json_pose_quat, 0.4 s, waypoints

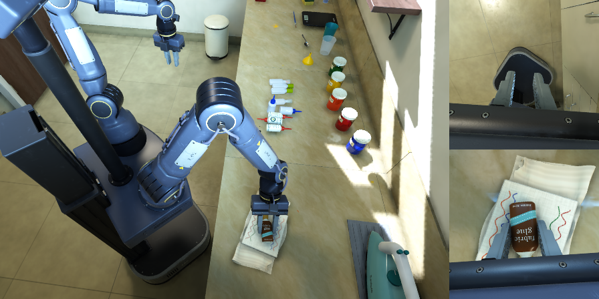R 262 -477 870, -33 -42 -85, -79 61 0, 36. L 379 252 1039, 0 -1 -100, 50 -87 1, 26. Camera -21 -589 1706, 36 44 -82, 79 -62 2
{"right": {"position": [0.262, -0.477, 0.870], "rotation": [0.249, 0.424, -0.863, 0.119], "gripper": 0.036}, "left": {"position": [0.379, 0.252, 1.039], "rotation": [0.003, 0.966, 0.257, 0.000], "gripper": 0.026}}

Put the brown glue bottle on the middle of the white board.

{"right": {"position": [0.261, -0.477, 0.870], "gripper": 0.054}}
